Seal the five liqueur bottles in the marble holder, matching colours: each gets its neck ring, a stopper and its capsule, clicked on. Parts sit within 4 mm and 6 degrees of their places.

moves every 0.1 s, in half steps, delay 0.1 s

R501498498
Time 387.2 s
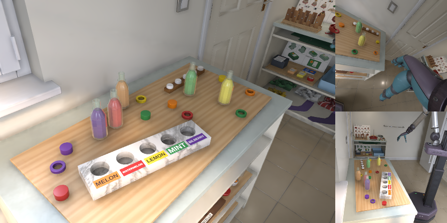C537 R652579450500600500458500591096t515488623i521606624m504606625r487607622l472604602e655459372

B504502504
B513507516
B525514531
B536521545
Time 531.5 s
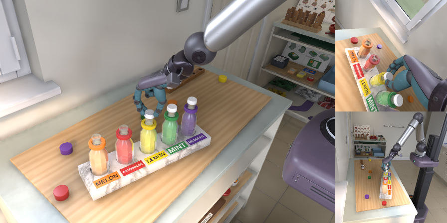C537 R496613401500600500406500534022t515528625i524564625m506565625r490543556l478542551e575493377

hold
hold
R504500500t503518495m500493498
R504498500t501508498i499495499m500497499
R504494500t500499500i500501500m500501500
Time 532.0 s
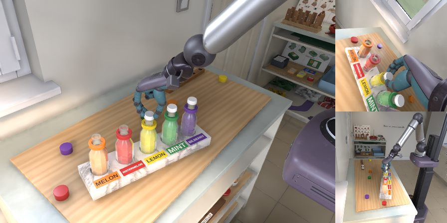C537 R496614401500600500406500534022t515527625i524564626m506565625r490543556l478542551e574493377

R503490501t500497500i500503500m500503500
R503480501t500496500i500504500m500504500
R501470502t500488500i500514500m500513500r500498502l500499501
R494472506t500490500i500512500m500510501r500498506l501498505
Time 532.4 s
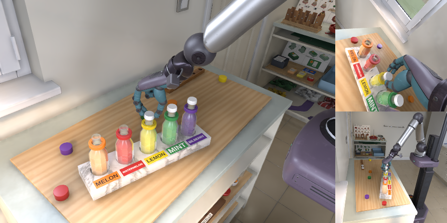C537 R496612401500600500406500534030t515524625i524568626m506569625r490542556l478542551e577492377

R481480511m500507500r500500505l500499504
R469490518r500500504l500499503
R463498521i500500499l500500502
R469504518i500499500r500500502
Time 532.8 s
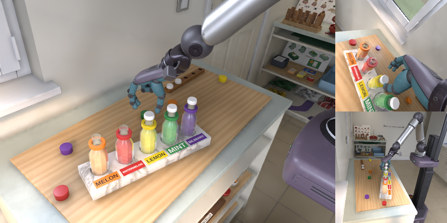C537 R492609403500600500406500534049t515515625i524579626m506578625r490541561l478540555e575493379

R479512512r500500502l501500502
R492520507r500500502
R499528503t500501500r500500502l500500502
R503530501r500500502l500500502
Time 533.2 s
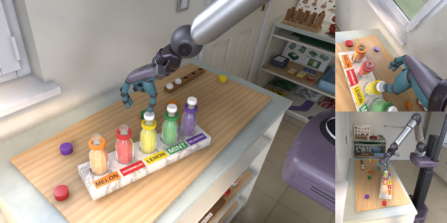C537 R488612405500600500406500534049t515514625i524578626m506578625r490541564l478540557e572495380

R504530500
R504532500
Rt501503500r500499501
hold
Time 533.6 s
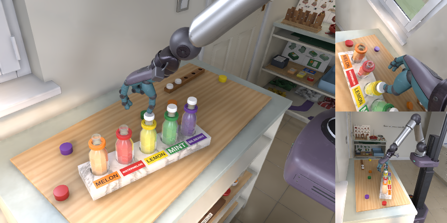C537 R487612405501600500406501534050t514513624i524578626m506578625r490541565l478540559e571496381

R507530501t501504500
Rt501505501
hold
R507516501t501505501
R507494501t501506501
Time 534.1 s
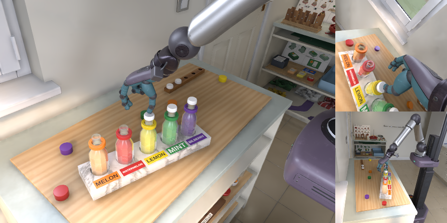C537 R488612405501600499406502534050t515513624i524578626m506578625r490540566l478540559e571496382

R509476511
R512460530503504505500t501504501
R522460559502508503500t500499500
R533478587501512502500t500497500
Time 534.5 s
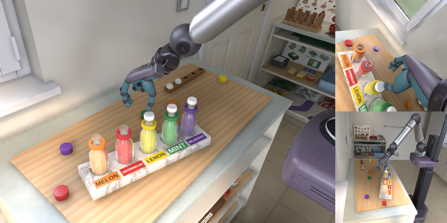C537 R489609408501600500406501535044t516519625i524578626m506578625r490540566l478540559e575494382

R539502609501516502500
R541520621501518502500
R543528625500518500500
R546532626500518500500
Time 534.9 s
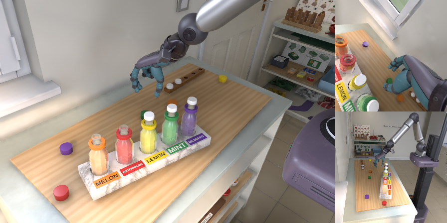C537 R495609427500600500410500544047t515516625i524578626m506578625r490540566l478540559e578495393

R546534626500518500500
R545534624501518502500
R545536624501518502500
R543536625500518500500
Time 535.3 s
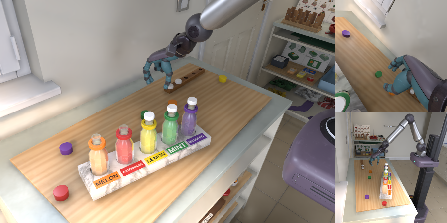C537 R502615448500600500415500553047t515516625i524578626m506578625r490540566l478540559e580500406

R544538627500518500500
R543538625500518500500
R545538624501516502500
R545538624501516502500
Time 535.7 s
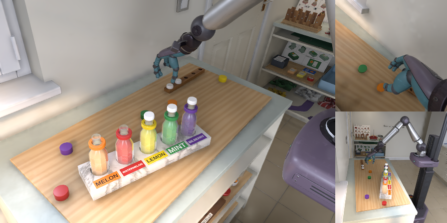C537 R509622470500600500421500562047t515516625i524578626m506578625r490540566l478540559e582508419

R545538624500518500500
R542540623500518500500
R541542621500518500500
R542548619503518501500
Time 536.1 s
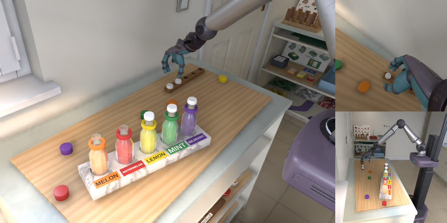C537 R516629491500600499428500569047t515516625i524578626m506578625r490540566l478540559e585518430

R538554607503516501500
R531560588503512501500
R521560562500508500500
R514552533
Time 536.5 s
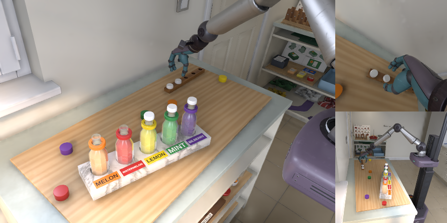C537 R522638509500600500434500575047t515516625i524578626m506578625r490540566l478540559e586531439

R507536512
R504518502503502501500
hold
hold
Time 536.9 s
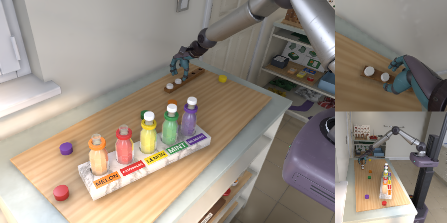C537 R524645512500600500436500576047t515516625i524578626m506578625r490540566l478540559e586535441

R499498498500500500500
hold
hold
R501504497t500506499i500494499m501495500
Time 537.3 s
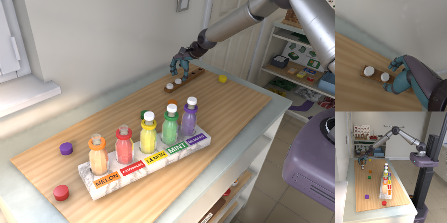C537 R524645512500600500436500577047t515516625i524578626m506578625r490540566l478540559e585535441

R500512496
R500520496t500505500i500494500m500495500
R501524497t500503500i500496500m500495500
R502520499t499503500i500496500m500495500
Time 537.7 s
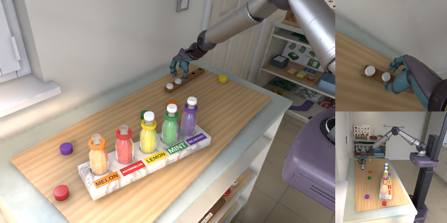C537 R523647512500600500436500577036t516522624i524572625m506573625r490540566l478540559e585537441

R502514499t499504500i500495500m500495500
Rm500495500
R501502497t500504500i500496500m500495500
Rt500504500i500495500m500495500
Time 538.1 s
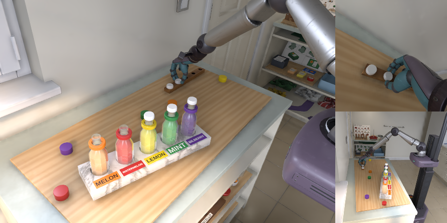C537 R523649512500600500436500577027t515525624i524567625m506567625r490540566l478540559e585538442

Rt500503500i499499500m500499500
Rt501509498i499496499m500496498r500501498l501500499
Rt502516495i498493497m499493496r500500497l501500497
Rt502518494i499491497m499492496
Rt502518495i499490498m500490497r500500497
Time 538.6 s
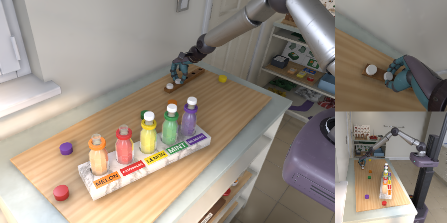C537 R523649512500600500436500577023t515528624i524566625m506565625r490540564l479540557e584538442

Rm500491497r500500497l501500498
Ri498490497l501501498
R501494497i498490497r500500497l500501498
R501484497
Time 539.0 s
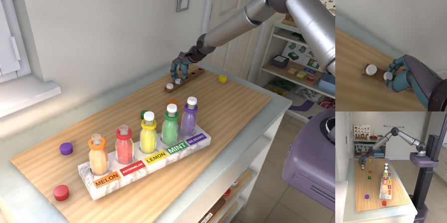C537 R523649512500600500436500577022t515528624i524565625m506565625r490540561l479540555e584538442

R502468499r500501497l500500498
R502452499
R500438491t501507498i500497499m500494498r500501498l500501498
R493424476500496500500t500499501m500499501r500501499
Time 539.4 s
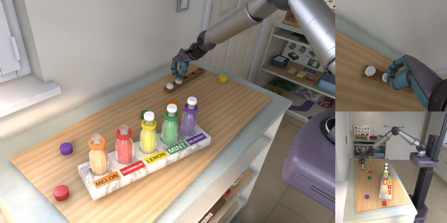C537 R523644512500600500436500577000t517543620i522556623m506557622r490541558l479540553e585533440

R484422452500492500500t498487504i501506502m501505503r500501502l500500502
R485444453t498493504i501502502m500500503r500499509l501498508
R489472469t499497503
Ri500497501m500496501
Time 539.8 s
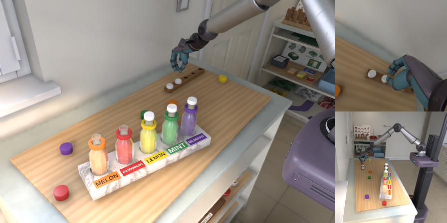C537 R521633505500600500433500574010t515535624i524560625m506559625r490540563l479540557e586524435

Rt500505500i500496500m500495500
Rt500505500i500495500m500495500
Rt500501500i500498500m500499500
R506498506t500484500i500515500m500517500
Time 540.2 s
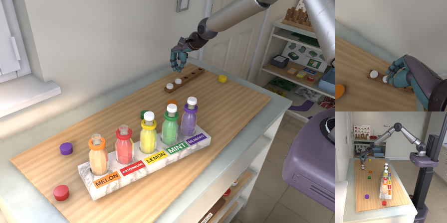C537 R521633505500600500433500574000t515540624i524555625m506553626r490540566l479539560e586524435

R509500516500502500500t500475500i500523500m500525500
R510506522500504500500t500479500
R508512518
R507518512
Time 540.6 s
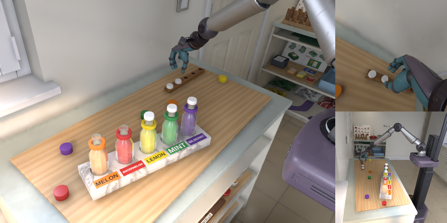C537 R522633507500600500434500575041t515519625i524575626m506575626r490540566l479539560e586525436

R505520509i500501500
R505522509500502500500
R505520509
R505520509
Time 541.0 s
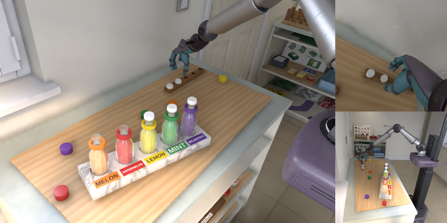C537 R523637510500600500435500576048t515515625i524578625m506578626r490540566l479539560e586529438

R505520509
R505526509501502502500
R504534507
R505530504
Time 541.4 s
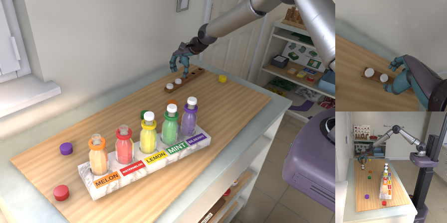C537 R523641511500600500435500576048t515515625i524578625m506578626r490540566l479539560e586533440

R503518501
hold
hold
hold
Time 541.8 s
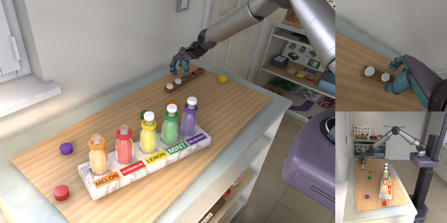C537 R523645512500600500436500577048t515515625i524578625m506578626r490540566l479539560e586535441

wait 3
R499498498
hold
hold
R501498497
hold
hold
R502504499t500506500i500495500m500494500
R502512499
R502520499i500495500m500494500
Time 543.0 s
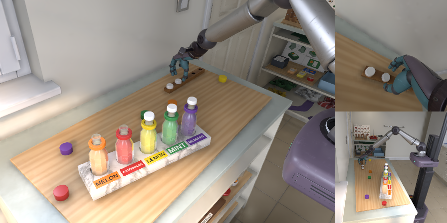C537 R523645512500600500436500577043t515518625i524576625m506575626r490540566l479539560e585535441

R502524499t500505500i500495500m500494500
R502522499t500505500i500495500m500494500
R502514499i500495500m500494500
R502506499t500505500i500495500m500494500
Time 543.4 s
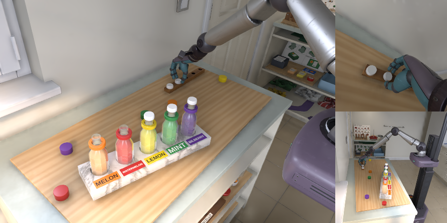C537 R523649512500600500436500577030t515524625i524569625m506568626r490540566l479539560e585538442

Rt500505500i500495500m500499500
Rt500501500i500495500
Rt500505498i500498499m500496498
Rt501512497i499495498m500492497r500500497l500500498
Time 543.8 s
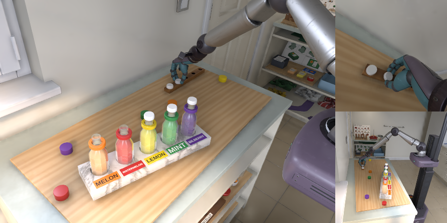C537 R523649512500600500436500577025t515526624i524566626m506566626r490540566l479539560e585538442

Rt501519494i498492497m500489496
Rt502519494i498491497r500500497l501500497
Rr500500497l501500497
Rt501518495r500500497
Rm499489496r500500497l500500498
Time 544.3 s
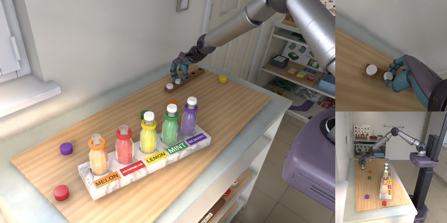C537 R523649512500600500436500577023t515528624i523566625m506565625r490540562l479539556e585538442

R501494497i499491498r500500497l500500498
R501482497
R501466497r500501497l500501498
R502450499
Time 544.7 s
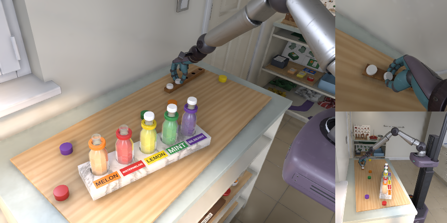C537 R523648512500600500436500577018t515531623i523564625m506563625r490540559l479539554e585536441

R499440489t501510497l500501498
R493426476500496500500t500501500m500498500r499501499l500501499
R484422452500494500500t499487505i501506502m501506504r499501502l500500501
R485444453500494500500t499492505i501502503m501502504r500499509l500498508
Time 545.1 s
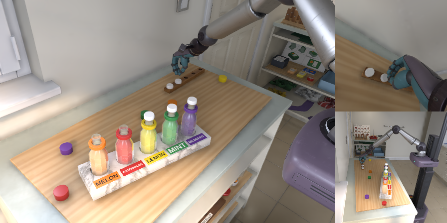C537 R523638510500600500435500576000t516544620i523557623m505555622r490541557l479541552e586527437

Rt499495503i501501502m501500502
R499492489499498498500t500503501i500496500m500496500
Rt500505500i500494500m500495500
Rt500505500i500494500m500495500
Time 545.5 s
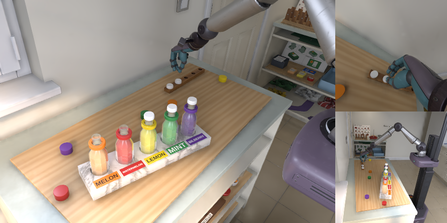C537 R521633505500600500433500574004t515537624i523558625m506555625r490540566l478539560e586524435

Rt500505500i500495500m500496500
R503498501t500491500i500508500m500510500
R507500512500502500500t500478500i500521500m501523500
R509504520500504500500t500475500i500524500m500525500
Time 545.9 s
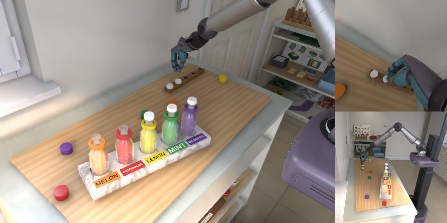C537 R521632505500600500433500574005t515537625i524558626m506557625r490540566l478539560e586524435

R509510520
R508516514
R507518512
R506520510501502502500
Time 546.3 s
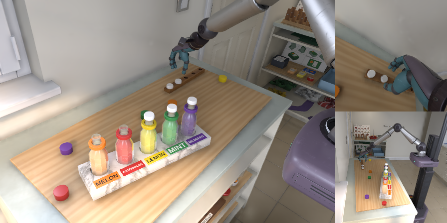C537 R522635508500600500434501575048t515516625i524578626m506578625r490540566l478539560e586527437

R505520509
R505520509
R505522509500502500500
R505522509
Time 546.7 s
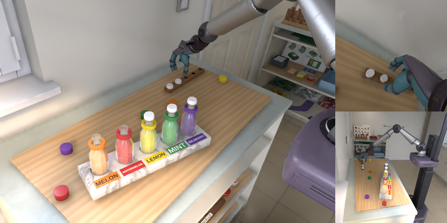C537 R523638510500600500435500576048t515515625i524578626m506578625r490540566l478539560e586530439

R504522507
R502522503
R502520503
R503518501
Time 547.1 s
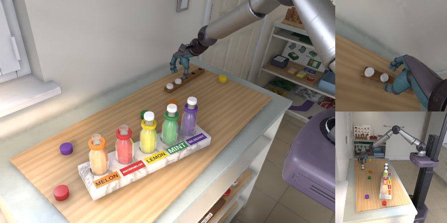C537 R523642512500600500436500576048t515515625i524578626m506578625r490540566l478539560e586533440

hold
R502506499
hold
hold
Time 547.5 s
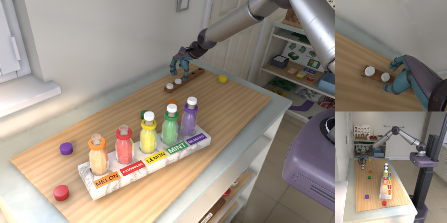C537 R523645512500600500436500576048t515515625i524578626m506578625r490540566l478539560e585535441

hold
R501506497t500506500i500494500m500495500
R501514497
R501522497t500506500i500494500m500495500
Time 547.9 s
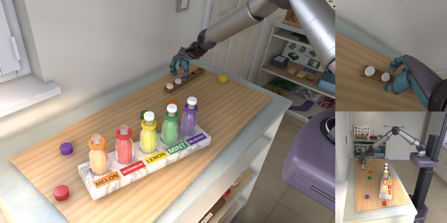C537 R523645512500600500436500576043t515518625i524576626m506576625r490540566l478539560e585535441

R502526499t500505500i500494500m500495500
R502522499t500505500i500494500m500495500
R502516499t500505500i500493500m500495500
Rt500505500i500493500m500495500
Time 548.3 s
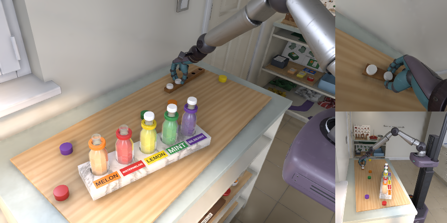C537 R523650512500600500436500576029t515525625i524567626m506569625r490540566l478539560e585538442

Rt500505500i500498500m500495500
Rt500500499i500499499m500495500
Rt500505498i499494498m500498499
Rt501512497i499490498m500496498r500500498l501501498
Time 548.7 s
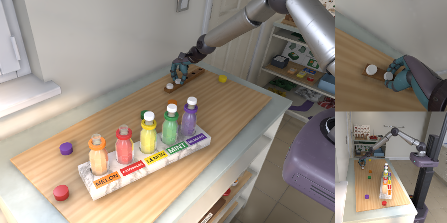C537 R523650512500600500436500576026t515525624i524566626m506566626r490540566l478539560e585539442

Rt501519495i498488497m499493497r500500497
Rt502521495i498488497m499492497l501500497
Rr500500497l501500497
Rm500492497r500500497
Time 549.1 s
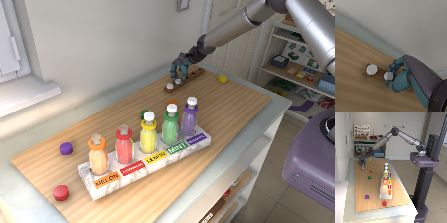C537 R523650512500600500436500576023t515527624i524565626m506566625r490540563l479539557e585539442

Rt502519494i498487496r500500497l500500498
R501498497m500491497r500500497l500500498
R501492497
R501484497r500501497l500501498
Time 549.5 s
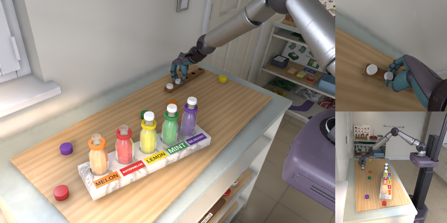C537 R523650512500600500436500576023t515528624i524565626m506566625r491540559l479540554e585538442

R502472499
R502462499
R502452499r499501499l500501498
R499442489
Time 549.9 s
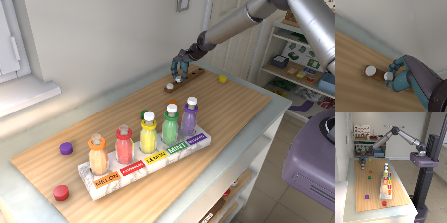C537 R523645512500600500436500576023t515527624i524565626m506565625r490541557l479541552e585535440

R493428476500498500500
R484424447500494500500r500501499l500501499
R472426417500488500500
R463438390500484500500
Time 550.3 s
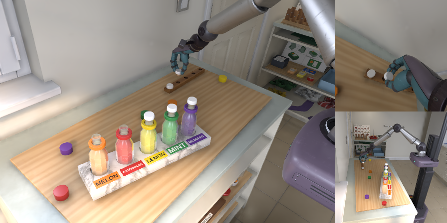C537 R521633505500600500433500574023t515527624i524565626m506565625r490542556l478542551e586524434

R458448377500482500500
R457456371500482500500
R457460371500482500500
R457462371500482500500
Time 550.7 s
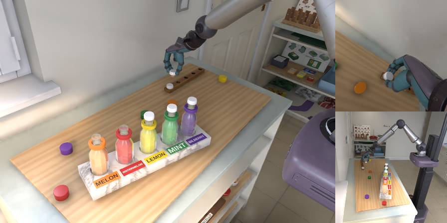C537 R513625483500600501426499567023t515527624i524565626m506565625r490542556l478542551e583512423

R456464369500482500500
R456464369498480501500
R457464368498480501500
R457464368499480498500
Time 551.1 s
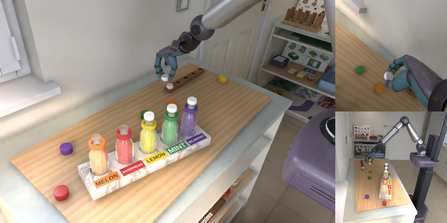C537 R506619464500600500420499559023t515527624i524565626m506565625r490542556l478542551e580505414

R457466368499482498500
R456466369500482500500
R456466369500482500500
R457464371500482500500
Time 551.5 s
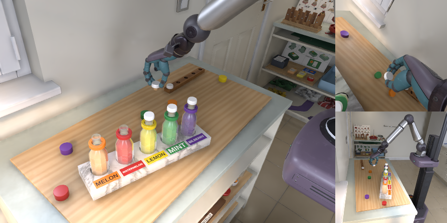C537 R497613438500600501413500549023t515527624i524565626m506565625r490542556l478542551e577498398

R457464368498482501500
R457466368498480501500
R457468368498480501500
R456470369500480500500
